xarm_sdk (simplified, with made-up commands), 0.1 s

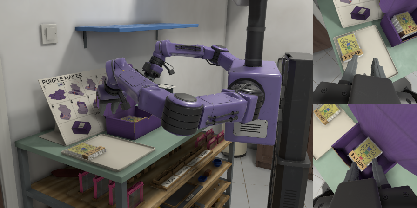R 532 -178 197, 39 34 -86, 66 -75 1, 34. L 554 187 191, 40 -46 -79, -75 -66 0, 34. Base. Camera 73 1266 536, 25 -93 -27, -96 -26 0
right.set_servo_cartesian([531.7, -177.7, 196.5, 179.5, -31.1, 41.9])
right.set_gripper_position(307)
left.set_servo_cartesian([554.0, 186.5, 190.9, 179.9, -37.9, -48.7])
left.set_gripper_position(308)
base.move(0.0, 0.0, 0.0)

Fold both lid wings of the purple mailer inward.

right.set_servo_cartesian([531.6, -180.9, 196.4, 179.6, -31.3, 41.8])
left.set_servo_cartesian([554.0, 184.6, 191.1, 180.0, -37.8, -48.7])
base.move(0.0, 0.0, -4.7)
